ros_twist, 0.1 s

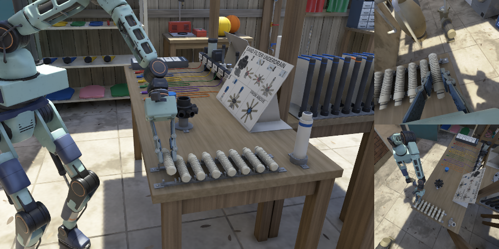R 688 19 59, 46 -46 -76, -71 -70 -1, 26. Base. Camera 1142 -644 534, -46 79 -42, 86 51 2

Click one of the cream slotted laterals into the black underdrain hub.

twist: {linear: {x: 0.000, y: 0.200, z: 0.086}, angular: {x: -0.28, y: -0.31, z: 0.24}}
gripper: {position: 0.000}
cmd_vel: {linear: {x: 0.000, y: 0.000}, angular: {z: 0.00}}
